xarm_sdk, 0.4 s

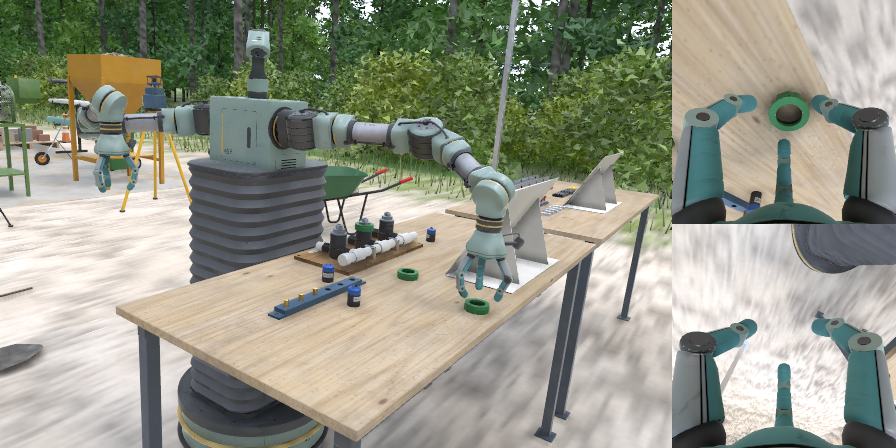R 405 -195 184, 0 0 -100, 17 99 0, 70, tips 0 -43 146, 38 22 147, -38 22 147. L 68 812 46, 0 0 -100, 7 100 0, 70, tips 0 43 146, 37 -21 146, -37 -21 146. Base. Camera 1237 1245 484, -78 -58 -24, -61 79 6
right.set_servo_cartesian([404.9, -195.0, 184.4, -179.9, -0.2, 170.4])
right.set_gripper_position(422)
right.move_thumb(0.0, -42.5, 146.2)
right.move_index(37.6, 22.1, 146.9)
right.move_middle(-37.7, 21.9, 146.8)
left.set_servo_cartesian([67.7, 812.1, 46.4, -179.9, 0.0, 176.1])
left.set_gripper_position(417)
left.move_thumb(0.0, 43.1, 146.3)
left.move_index(37.1, -21.4, 146.2)
left.move_middle(-37.0, -21.2, 146.4)
base.move(0.0, 0.0, 0.0)

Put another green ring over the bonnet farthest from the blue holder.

right.set_servo_cartesian([404.8, -195.1, 184.4, -180.0, -0.2, 170.4])
right.set_gripper_position(420)
right.move_thumb(0.0, -42.1, 146.3)
right.move_index(37.5, 22.0, 147.0)
right.move_middle(-37.5, 22.0, 146.8)
left.set_servo_cartesian([77.8, 811.2, 32.2, -179.8, 0.1, 176.1])
left.set_gripper_position(418)
left.move_thumb(0.0, 43.2, 146.3)
left.move_index(37.6, -21.5, 146.0)
left.move_middle(-36.6, -20.8, 146.4)
